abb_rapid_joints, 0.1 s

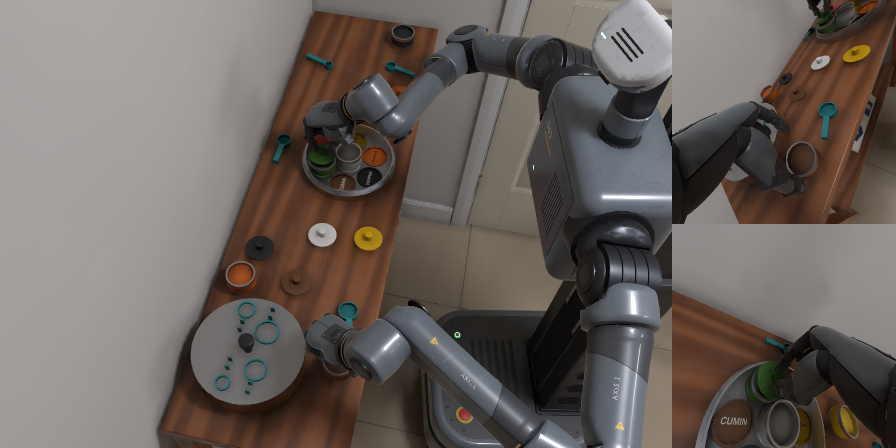R joints 27 55 -36 128 24 -102 84, 533 -228 75, 1 0 -100, 86 -51 1, 2, tips 16 32 123, 24 57 125, 6 45 63, -14 43 56. L joints 9 76 -11 129 79 -60 -2, 497 248 79, 0 1 -100, -70 71 1, 50, tips 17 -1 124, 28 -91 125, 6 -44 75, -13 -40 67. Torso joints 646. Base. Camera 492 737 1209, 1 -56 -83, -100 -1 0
T_ROB_R: MoveAbsJ [27.1,54.9,-36.2,128.3,24.3,-101.6,83.6], vmax, fine, tool0;
T_ROB_R: g_MoveTo 2.5;
T_ROB_R: Set_thumb [15.6,31.9,122.9];
T_ROB_R: Set_index [24.4,56.6,124.5];
T_ROB_R: Set_middle [5.6,45.1,63.2];
T_ROB_R: Set_ring [-13.5,42.6,56.5];
T_ROB_L: MoveAbsJ [9.3,75.9,-11.3,129.0,79.0,-60.3,-2.1], vmax, fine, tool0;
T_ROB_L: g_MoveTo 50.3;
T_ROB_L: Set_thumb [16.7,-0.8,123.8];
T_ROB_L: Set_index [27.6,-91.1,125.0];
T_ROB_L: Set_middle [5.6,-44.0,74.7];
T_ROB_L: Set_ring [-13.1,-40.4,66.6];
Set_torso [645.8];
Set_base [0.0,0.0,0.0];

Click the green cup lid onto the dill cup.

T_ROB_R: MoveAbsJ [25.9,54.6,-37.5,127.4,22.5,-99.7,84.0], vmax, fine, tool0;
T_ROB_R: g_MoveTo 0.0;
T_ROB_R: Set_thumb [20.4,46.9,118.8];
T_ROB_R: Set_index [23.4,41.8,118.5];
T_ROB_R: Set_middle [5.6,45.2,63.2];
T_ROB_R: Set_ring [-13.4,42.6,56.4];
T_ROB_L: MoveAbsJ [9.4,75.9,-11.3,129.0,79.0,-60.3,-2.1], vmax, fine, tool0;
T_ROB_L: Set_thumb [16.8,-0.9,123.8];
T_ROB_L: Set_index [27.5,-91.3,125.0];
T_ROB_L: Set_middle [5.6,-44.0,74.8];
T_ROB_L: Set_ring [-13.1,-40.4,66.7];
